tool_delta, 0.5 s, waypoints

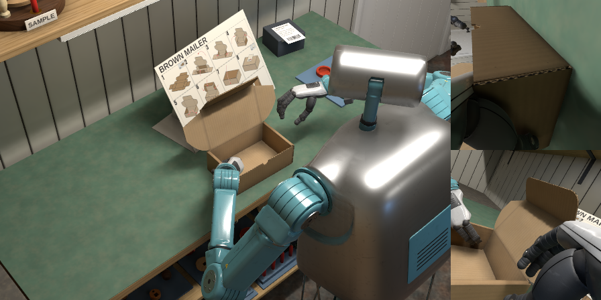R 188 1296 1487, -44 86 -26, -90 -44 7, 36, tips 15 21 125, 21 72 125, 5 72 125. L -30 1387 1350, -53 64 55, -71 1 -70, 4, tips 10 -37 123, 19 -54 124, 4 -56 124. Base. Camera 2197, 0 69 72, 100 1 0

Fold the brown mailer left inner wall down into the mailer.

R500500500500500500499t500500500i500500500m500500500 L502500502500500500496t507474489i500516493m500508497 B500500500
